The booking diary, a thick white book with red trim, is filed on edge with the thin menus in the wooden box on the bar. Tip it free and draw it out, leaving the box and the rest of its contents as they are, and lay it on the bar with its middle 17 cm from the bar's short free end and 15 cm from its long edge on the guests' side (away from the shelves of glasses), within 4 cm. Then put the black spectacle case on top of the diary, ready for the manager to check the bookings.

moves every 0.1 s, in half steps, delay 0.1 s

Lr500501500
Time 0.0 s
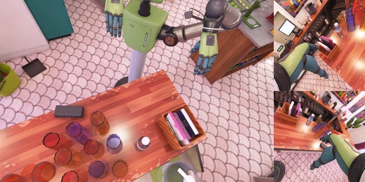C563 R492627395501600500501500400096t515488623i521606624m504606625r487607622l472604602e432618467 L580633356500600500499500600096t515512623i521394624m504394625r487393622l472396602e641627423

L500504494500504500500t500494501i500506501m500506500r500506500l500504502
L501510485497508501500t500489501i500511501m500512500r500512500l500509504
L504518472497516501500t500489501i500512501m500512500r500512500
L507528458497524503500t500488500i500512500m500512500r500512500
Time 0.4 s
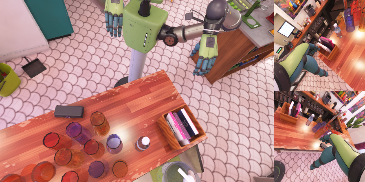C563 R492627395501600500501500400096t515488623i521606624m504606625r487607622l472604602e432618467 L580635354499600499504501600086t515504624i521403626m504402625r487402622l472402605e642628422

L510536446494530504500t500488500i500511500m500512500r500512500l501505503
L511538442494534504500t500498500i500499500m500501500r500505500l501506503
L510538440494536504500t500490500i500504500m500503500r500506500l501510503
L510540440492536503500t500497500m500503500r500502500l500507501
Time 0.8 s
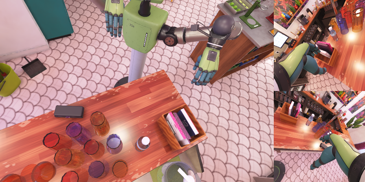C563 R492627395501600500501500400096t515488623i521606624m504606625r487607622l472604602e432618467 L582642342496600496527504596068t515494624i521411626m504412625r488413622l473408608e646637415

L510540440492534503500t500496500i500503500r500504500l500505500
L509538442494534504500m500501500r500502500
L510538440494536504500t500489500i500505500m500502500
L510540440494534504500t500499500i500502500m500502500
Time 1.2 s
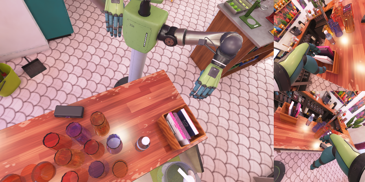C563 R492627395501600500501500400096t515488623i521606624m504606625r487607622l472604602e432618467 L583650329492599493551510585060t515490625i521414626m504415625r488417622l473415609e649646408

L509540442492534503500t500497500
L509540442492536503500t500505500i500500499
L510540440495536502500i500501500
L509538442495534502500
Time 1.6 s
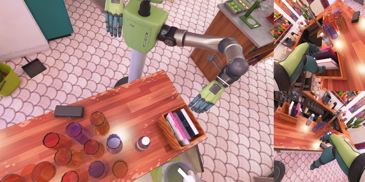C563 R492627395501600500501500400096t515488623i521606624m504606625r487607622l472604602e432618467 L585659316487599492572515568055t515487625i521417625m504417625r488417622l473415609e647652401

L509536443492534503500
L510536446492532503500
L508530456495526502500
L505520470497518503500
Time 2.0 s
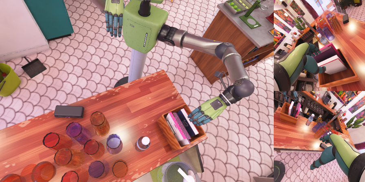C563 R492627395501600500501500400096t515488623i521606624m504606625r487607622l472604602e432618467 L587667303482598491586520548056t515489625i521418626m504417625r488417622l473415609e641653393

L502510484497510501500
L500504494
hold
hold
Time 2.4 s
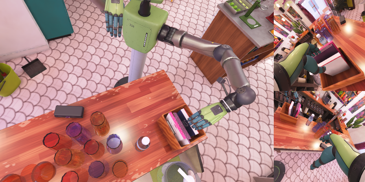C563 R492627395501600500501500400096t515488623i521606624m504606625r487607622l472604602e432618467 L587668300481598491588521542056t515489625i521418626m504417625r488417622l473415609e637653389

L502508501t500497500i500503500m500503500r500503500l500504500
L502518501t500495500i500505500m500505500r500505500l500506500
L500532500m500505500r500505500
L498544499t500496500i500505500m500505500r500505500l500506500
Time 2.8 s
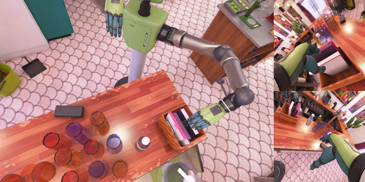C563 R492627395501600500501500400096t515488623i521606624m504606625r487607622l472604602e432618467 L587671300481598491588521542050t515486625i521421626m504421625r488421622l473420609e638654389

L499552502t500496500i500506500m500505500r500505500l500506500
L499554502t500496500i500506500m500505500r500505500l500506500
L500548500t500496500i500506500m500505500r500505500l500505500
L502542501t500495500i500506500m500505500r500505500l500505500
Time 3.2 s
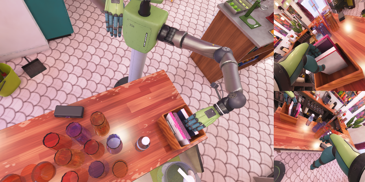C563 R492627395501600500501500400096t515488623i521606624m504606625r487607622l472604602e432618467 L587682300481598491588521542039t515481625i521428626m504427625r488427622l473427609e641659390

L504530501t500495500i500507500m500505500r500505500l500502500
L504518501t500495500i500507500m500505500r500505500l500499500
L503510503t500495500i500507500m500505500r500505500
L505508504t500495500i500507500m500505500r500505500
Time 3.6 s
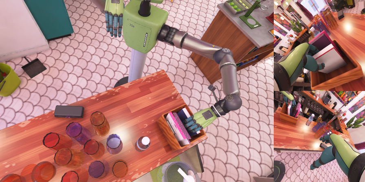C563 R492627395501600500501500400096t515488623i521606624m504606625r487607622l472604602e432618467 L587688301481598491588521542026t515476625i521436626m504433625r488433622l472429609e643662391

L506506502t500494500i500507500m500505500r500505500
L507506503t499499500i500502500m500505500r500505500
L509506504499500502500i500502499m500505500r500505500
L513506505m500506499r500501500
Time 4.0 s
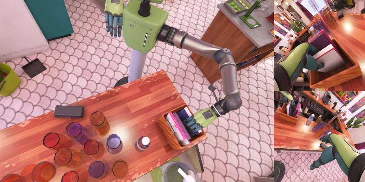C563 R492627395501600500501500400096t515488623i521606624m504606625r487607622l472604602e432618467 L589689301481598491588521542020t515474625i521440627m504439626r488438622l472428609e644663391

L515506506499500504500t501491498i500506498m500501499r500501500
L516506508499500504500t502478494i499511497m500502498r500502499l500501500
L516504508499500504500t503468489i499516494m500505497r500504499
L514502508499500504500t503467487i499518493m500507497r500505498l500502500
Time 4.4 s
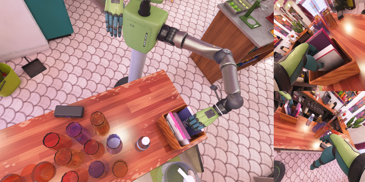C563 R492627395501600500501500400096t515488623i521606624m504606625r487607622l472604602e432618467 L592690303478597490588524542017t515473625i521441626m504440625r487440622l472428609e647665393

L515498506499500504500
L517488506499500504500l500502500
L516468508499500504500t503469488
L514448508i498519492
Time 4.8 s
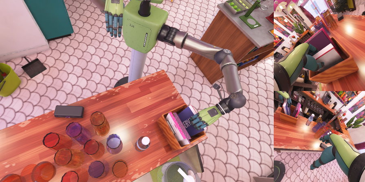C563 R492627395501600500501500400096t515488623i521606624m504606625r487607622l472604602e432618467 L595689304476596489587527541016t516471625i522440626m504440625r487440622l472430609e649668395

L511428506
L509412505499500502500i499520492l500502500
L505400504499500504500
L503398503499500504500
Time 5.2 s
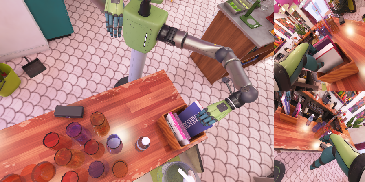C563 R492627395501600500501500400096t515488623i521606624m504606625r487607622l472604602e432618467 L598673305474596488587529541016t516471625i521440626m504440625r487441621l472432609e648663395

L498402510498500506500
L491416522495500507500t501469488l500502500
L480442546494500511500
L470470568492500516500
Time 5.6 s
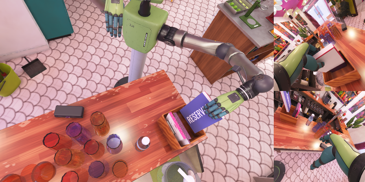C563 R492627395501600500501500400096t515488623i521606624m504606625r487607622l472604602e432618467 L596653309470594486585533540016t516471625i522441626m504440625r487441621l472433609e644655395

L462488584490500520500
L455500590489500524500l500502500
L447514585487500527500
L441526576487500529500
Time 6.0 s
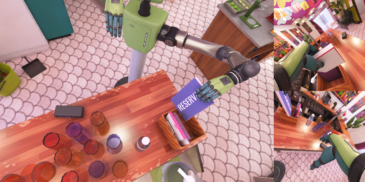C563 R492627395501600500501500400096t515488623i521606624m504606625r487607622l472604602e432618467 L587652327456587478579549537016t516471625i522441626m504440625r487441621l472435609e655670403

L442536563487500529500
L444538552487500527500l501501500
L455532539491500522500e503576520
L471520525494500515500
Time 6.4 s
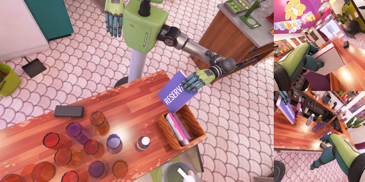C563 R492627395501600500501500400096t515488623i521606624m504606625r487607622l472604602e432618467 L574659340440575471567567532016t516471625i523440626m504440625r487441621l473437609e658695408

L487510512497500507500
L497502503499500504500
hold
L500498500
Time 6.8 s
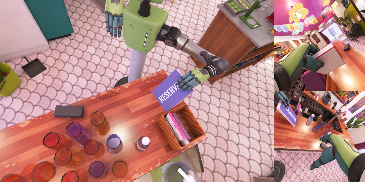C563 R492627395501600500501500400096t515488623i521606624m504606625r487607622l472604602e432618467 L571661342437571469564571531016t516471625i523440626m504440625r487440621l473437609e659701410

L499500502
L497510507499502504500
L492524514497502507500t500470488i497521491r501504498l500501500
L484548524493502512500
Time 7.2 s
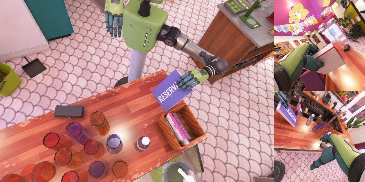C563 R492627395501600500501500400096t515488623i521606624m504606625r487607622l472604602e432618467 L571663343435570469563572530016t516471625i523440626m504440625r487440621l473437609e658702410

L479566533491504518500
L476578540490506520500e479606550
L475582544490506520500
L475582544490506520500
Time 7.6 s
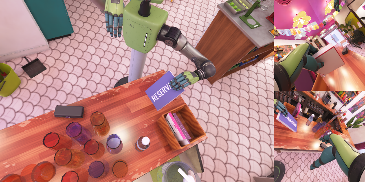C563 R492627395501600500501500400096t515488623i521606624m504606625r487607622l472604602e432618467 L566677350426559467554581524016t515471624i520440626m504440625r488440621l473438609e655721418

L474582541490506520500
L475582538493506519500e440598569
L482574532494504515500
L491566524496504511500
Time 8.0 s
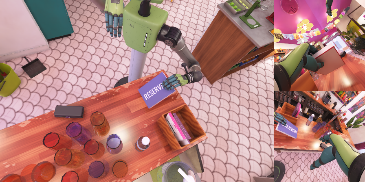C563 R492627395501600500501500400096t515488623i521606624m504606625r487607622l472604602e432618467 L560694359418546467543589517016t515471624i520440626m504440625r488440621l473438609e644744432

L499554515
L507550509499502504500
L514544508
L518540509496500505500
